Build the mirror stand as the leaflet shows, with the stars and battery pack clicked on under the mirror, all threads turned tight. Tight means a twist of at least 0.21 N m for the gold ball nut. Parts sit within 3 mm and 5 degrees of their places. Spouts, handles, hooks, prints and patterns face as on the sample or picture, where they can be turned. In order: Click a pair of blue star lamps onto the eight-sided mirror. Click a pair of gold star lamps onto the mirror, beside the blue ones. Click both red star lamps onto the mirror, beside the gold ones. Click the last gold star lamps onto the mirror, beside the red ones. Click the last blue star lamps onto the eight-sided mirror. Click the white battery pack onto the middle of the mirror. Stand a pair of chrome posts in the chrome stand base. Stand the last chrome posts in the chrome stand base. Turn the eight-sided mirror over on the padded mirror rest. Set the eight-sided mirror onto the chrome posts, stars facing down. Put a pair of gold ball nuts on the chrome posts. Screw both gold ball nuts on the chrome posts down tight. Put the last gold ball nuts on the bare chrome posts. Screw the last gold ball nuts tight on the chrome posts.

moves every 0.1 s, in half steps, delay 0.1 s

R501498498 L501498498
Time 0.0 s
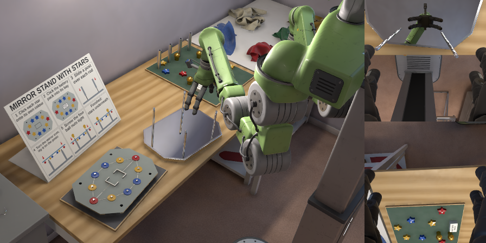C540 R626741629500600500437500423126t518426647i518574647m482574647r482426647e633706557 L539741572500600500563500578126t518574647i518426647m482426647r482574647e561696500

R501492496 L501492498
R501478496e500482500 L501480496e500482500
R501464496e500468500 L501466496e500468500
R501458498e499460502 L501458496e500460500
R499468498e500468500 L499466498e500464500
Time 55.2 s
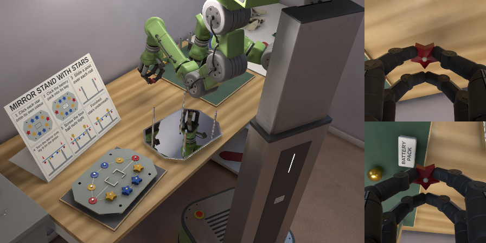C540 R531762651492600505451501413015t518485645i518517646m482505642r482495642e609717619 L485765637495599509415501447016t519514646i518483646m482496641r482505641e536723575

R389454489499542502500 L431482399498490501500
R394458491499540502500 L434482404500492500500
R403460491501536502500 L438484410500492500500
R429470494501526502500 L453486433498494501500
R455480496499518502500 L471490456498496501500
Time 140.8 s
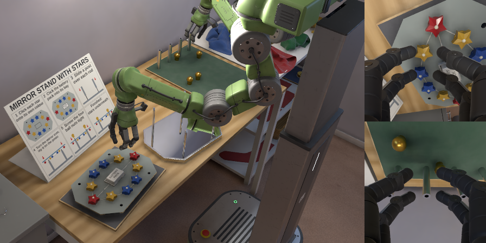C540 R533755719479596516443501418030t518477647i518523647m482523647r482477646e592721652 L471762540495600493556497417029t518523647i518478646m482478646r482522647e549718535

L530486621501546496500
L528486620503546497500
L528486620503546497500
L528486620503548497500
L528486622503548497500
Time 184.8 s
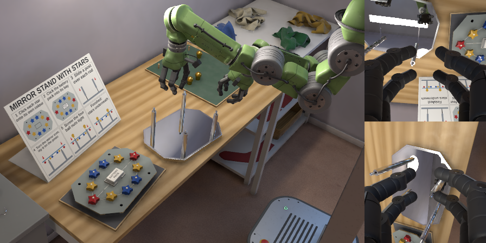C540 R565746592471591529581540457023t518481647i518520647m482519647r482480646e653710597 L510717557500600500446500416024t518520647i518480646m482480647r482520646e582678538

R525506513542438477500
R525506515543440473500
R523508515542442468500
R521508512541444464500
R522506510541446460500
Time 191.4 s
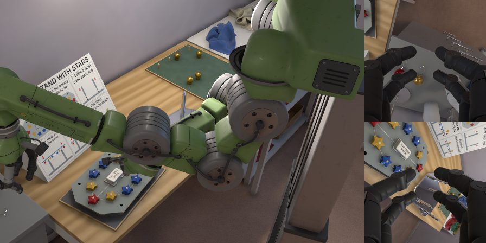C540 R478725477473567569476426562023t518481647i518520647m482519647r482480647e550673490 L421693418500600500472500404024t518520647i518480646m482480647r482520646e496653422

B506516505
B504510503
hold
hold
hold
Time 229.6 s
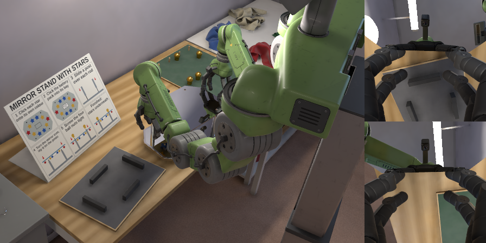C540 R554760613489599488428500569051t518466646i518534646m482534647r482466647e585712548 L494760550509599510573500431052t518534647i518466646m482467647r482534647e524715477

R491504489 L511498505
R493506488i500499500 L509500505
R493504488 L509500505
R493504488t501499501 L509498505t502500499
L511496505
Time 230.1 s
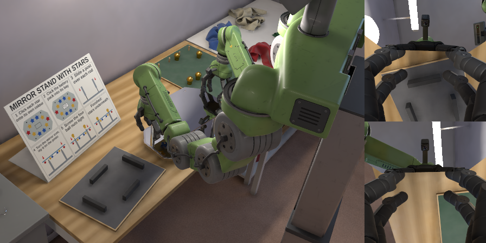C540 R554762613489599488427500569051t518466646i518534646m482534647r482466647e585713548 L494762550509599510573500432052t519534647i518466647m482467647r482534647e524715477

hold
hold
R491498487 Lt501500500
hold
Ri500499501
Lt501500501
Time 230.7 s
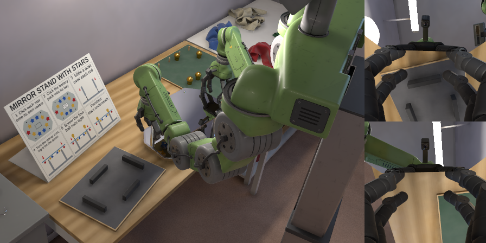C540 R554763613489599488427500569052t518466647i518534647m482534647r482466647e585714547 L494762550509599510573500431052t518534646i518466646m482467647r482534647e524716477

hold
R491498489i500499500 L511496505
R491502487t501500499 L511500505
R493508488 L509502507
R493510488i500499499 L509504507
R491508489 L511502505
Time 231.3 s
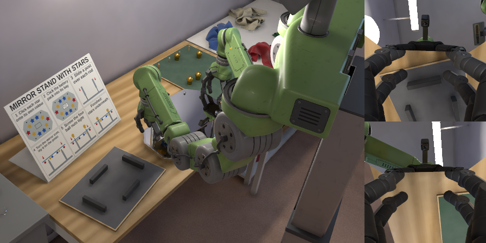C540 R554765613489599488428500569051t518466646i518534647m482534647r482466647e585715547 L494764550510599510573500432052t518534647i518466646m482467647r482534647e524716477

R493506490t501500500 L509500505
R496504491 L506498502i500498501
R501502496t502501500 L501498496t502500499
R505502504 L494498490
R512500508i500500501 L489498487
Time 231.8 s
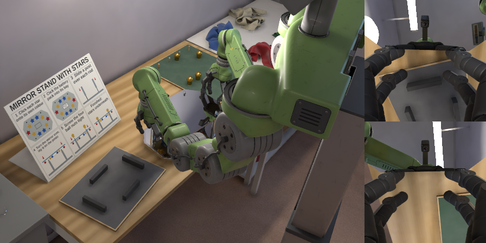C540 R555765613488599488427500569050t520466646i518533646m482534647r482466647e585715548 L494765549510599510573500431053t520534646i518465647m482467647r482534647e524716476

R514498510t500500501i500501500 L488496484i500501500
R512494510t499500501i500501500 L490494485t499500500
R507480504t498500500 L494482490i500502499
R501464498500498500500 L499468496500502500500
R491448495502488501500 L502450501499510502500
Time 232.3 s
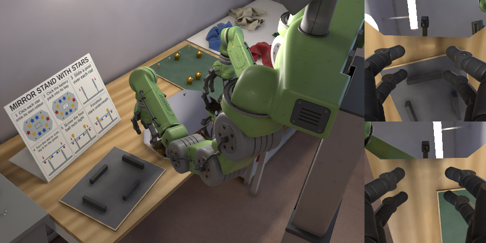C540 R557762616488599487427500568051t519467646i518534646m482534647r482466647e585713550 L492761547510599511573500431052t519534646i518466647m482467647r482534647e523716475

R476440495504474501500t500503500i500497500m500497500r500503500 L505442504501522502500t499498501i500503500m500503500r500497500
R458452494504456501500t500504500i500495500m500495500r500505500 L510454509501538502500t499496500i500504500m500504500r500495500
R442472492506438500500t500501500i500499500m500499500r500501500 L511472513501554504500t499495500i500504500m500504500
R434486492508428500500t500512497i500481495m500481495r500519495 L512486516501566504500t500496499i500506499m500506499r500494499
R429492492508424502500t500502500i500498500m500498500r500502500 L513494518501572504500t500499500i500501500m500502500r500499500
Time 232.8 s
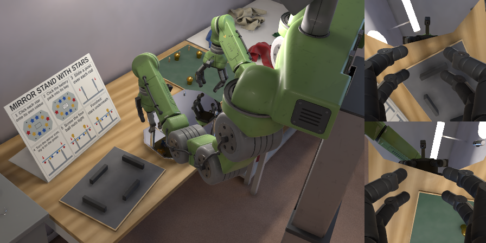C540 R545752614494599488404497529041t518471646i518529646m482529646r482471646e579705552 L494752550510599507540503408043t518529646i518471646m482471647r482529646e523710480

R429492492508424502500t500513497i500482495m500482495r500518495e464478509 L513496518503574505500
R430492491508424502500t500495502i500507502m500507502r500493502e465476507 L516494517502574507500e504480522
R430492489510422503500 L517496515502574507500m500499500
R430494489510422503500 L516496517503574505500
R430492491510424503500 L516494517503574505500t500499500
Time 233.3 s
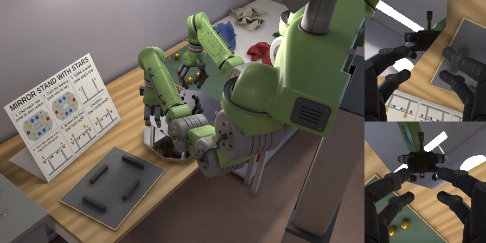C540 R526751613499600493409496458039t518471647i518527646m482528646r482473646e569700554 L497751556509600502473505404043t518530646i518471646m482471647r482529647e524704485

R430494491508424502500 L514496516502574507500
R434494490508428502500 L516496517502574507500
R442492492508436502500 L515494519503574505500
R457494492505452504500 L516494517503574505500
R473496492503470503500 L515496515502574507500
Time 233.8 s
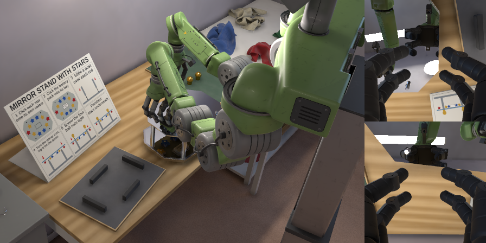C540 R510750612501600499447499415041t518471647i518529646m482529647r482471647e562697555 L501751561505600500422503438042t518529646i518471646m482471647r482529647e526700489

R491496495502486501500 L515496515502568507500
R499496498 L515496513501560504500
L510496509501544502500
L505496504501526502500
L502496501502512501500
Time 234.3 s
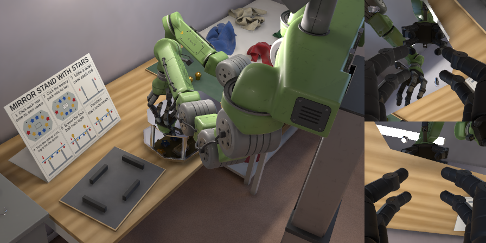C540 R508750611500600500455500411041t518471647i518529646m482529647r482471647e560696555 L504750565500600500401500486042t518529646i518471646m482471647r482529647e528697492

hold
L501498496500500500500
hold
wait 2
R501496496
R502496494 L502498494
